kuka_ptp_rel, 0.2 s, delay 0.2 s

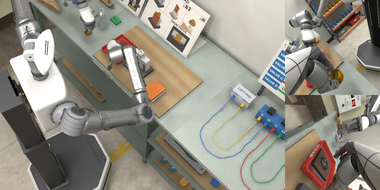R joints 55 15 -47 102 -135 65 146, 532 191 92, 58 15 -80, -17 98 6, 71, tips 9 -8 134, 16 110 135, 7 47 80, -11 43 71. L joints 93 102 -122 107 -35 54 79, 436 402 114, 0 0 -100, -2 100 0, 13, tips 15 -29 134, 16 -69 136, 7 -48 68, -11 -47 60. Torso joints 711. Base. Camera -17 -951 1677, 28 44 -85, 86 -51 2

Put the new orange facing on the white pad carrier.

R: PTP_REL {A1 -1.93, A2 6.41, A3 1.60, A4 2.92, A5 4.57, A6 -1.73, A7 -2.60}
L: PTP_REL {A1 0.03, A2 0.05, A3 0.01, A4 0.00, A5 -0.01, A6 0.06, A7 0.01}
L: GRIP(0.0)
